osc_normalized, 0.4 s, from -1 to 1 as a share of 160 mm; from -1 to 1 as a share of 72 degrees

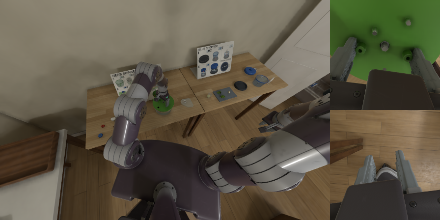R 336 -477 315, 23 -25 -94, -72 -70 1, 34. L 516 133 119, 0 0 -100, -52 -86 0, 87. Base. Camera 7 12 871, 50 10 -86, 20 -98 0

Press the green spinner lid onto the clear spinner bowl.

[-0.002, -0.001, 0.001, 0.000, 0.000, 0.000, 0.28, -0.002, -0.001, -0.025, 0.000, 0.000, 0.000, -0.63, 0.000, 0.000, 0.000]
